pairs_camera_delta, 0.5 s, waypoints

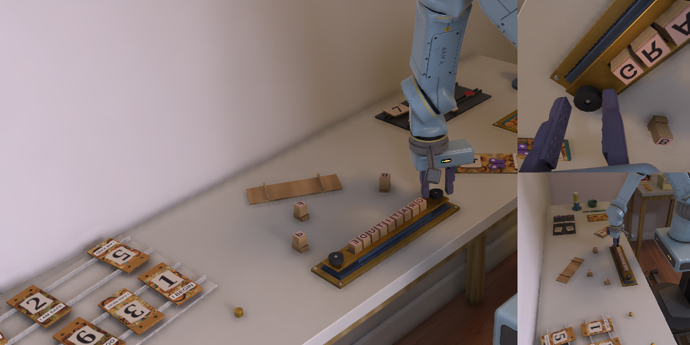R 311 32 1369, 11 86 50, -99 15 -4, 33. Camera 788, -11 -86 -50

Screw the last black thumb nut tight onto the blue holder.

position x=+10 y=+6 z=-12 rotation rx=-7.1 ry=-56.5 rz=-32.8
